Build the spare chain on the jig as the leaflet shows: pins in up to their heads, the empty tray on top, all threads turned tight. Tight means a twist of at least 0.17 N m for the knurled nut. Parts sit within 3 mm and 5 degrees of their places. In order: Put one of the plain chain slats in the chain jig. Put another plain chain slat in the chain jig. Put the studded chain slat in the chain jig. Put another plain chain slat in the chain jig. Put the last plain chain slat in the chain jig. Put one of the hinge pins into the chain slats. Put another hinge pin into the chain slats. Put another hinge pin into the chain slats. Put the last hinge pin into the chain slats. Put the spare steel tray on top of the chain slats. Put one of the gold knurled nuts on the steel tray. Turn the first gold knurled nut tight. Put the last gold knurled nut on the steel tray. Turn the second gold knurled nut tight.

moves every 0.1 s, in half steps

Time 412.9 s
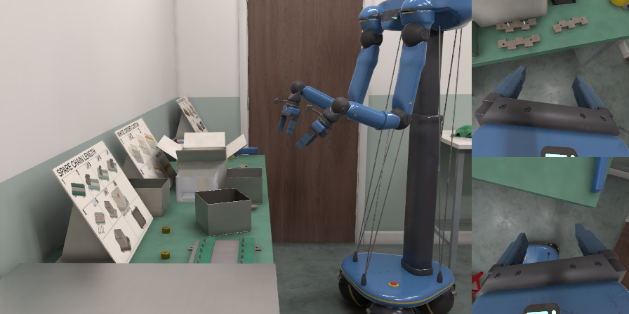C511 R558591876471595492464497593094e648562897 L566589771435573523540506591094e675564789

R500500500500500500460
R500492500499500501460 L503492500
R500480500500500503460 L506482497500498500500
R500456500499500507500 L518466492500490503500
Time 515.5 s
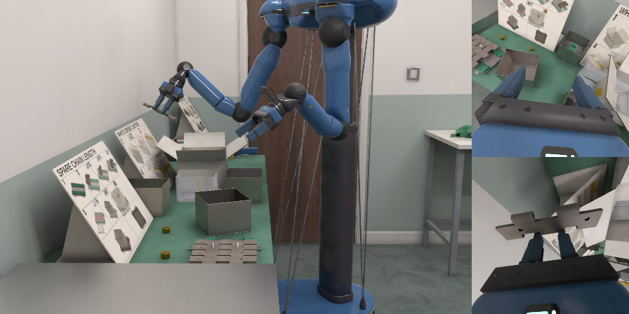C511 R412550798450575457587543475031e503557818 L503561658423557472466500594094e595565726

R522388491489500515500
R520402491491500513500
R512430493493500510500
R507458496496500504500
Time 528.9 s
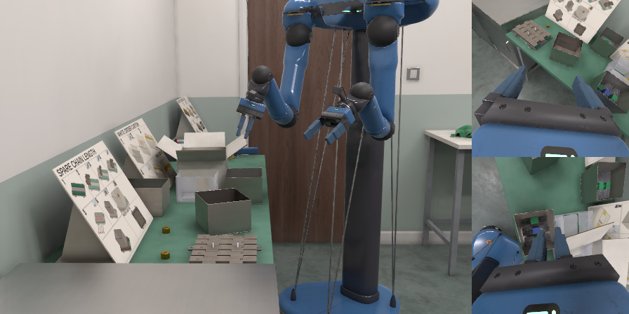C511 R503566694467591476406466500019e550557765 L561561640430557457448500585094e637565723

B462462500
B463463500
B465464500
B466465500
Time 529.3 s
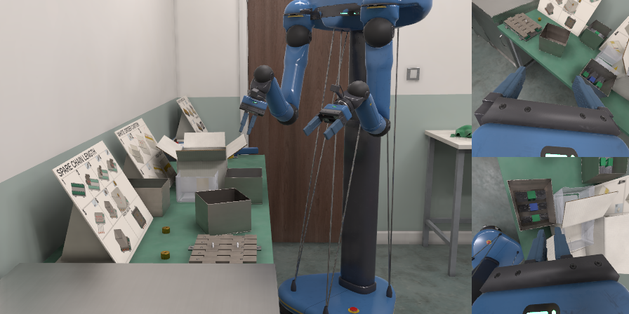C511 R505566717467591476406466500019e553557789 L564561664430557457448500585094e640565747

B467467500
B469469500
B472471500
B474473500
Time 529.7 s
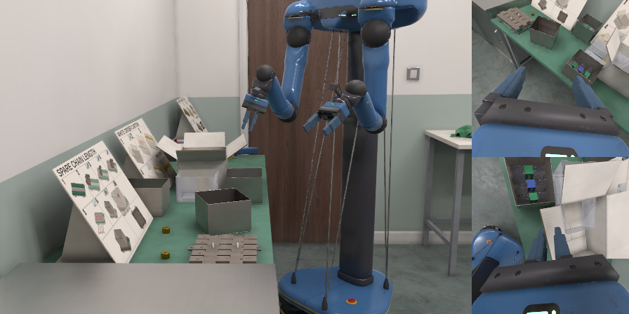C511 R508566737467591476406466500019e555557809 L566560683430557457448500585094e642565766

B476476500
B478478500
B481481500
B483483500
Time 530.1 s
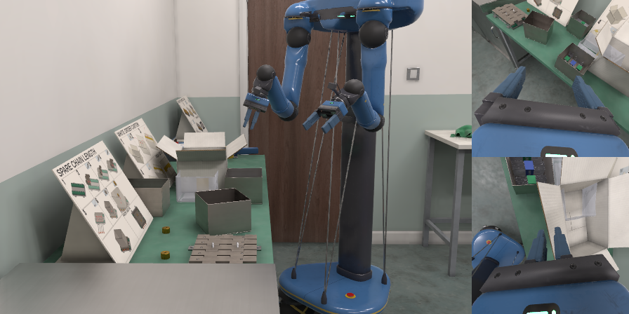C511 R509566748467591476406466500019e557557823 L568561695430557457448500585094e644565780

B486486500
B489489500
B492492500
B494494500
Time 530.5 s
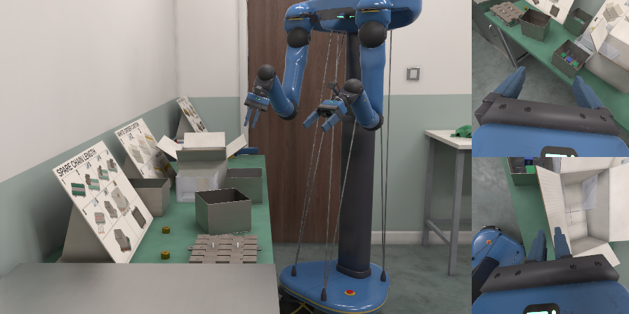C511 R510566756467591476406466500019e558557830 L569560703430557457448500585094e645565788

hold
hold
hold
hold
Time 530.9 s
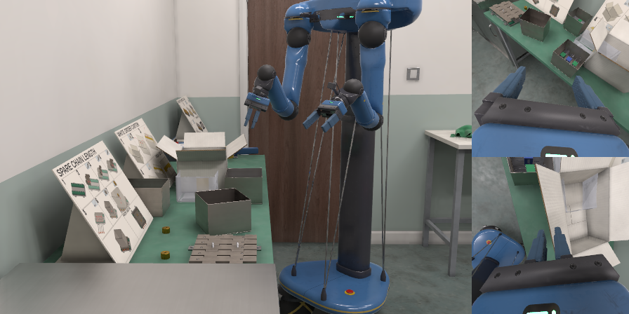C511 R510567756467591476406466500019e558557831 L569561703430557457448500585094e645565789

hold
hold
R495494511499500499500
R488486524496500499500
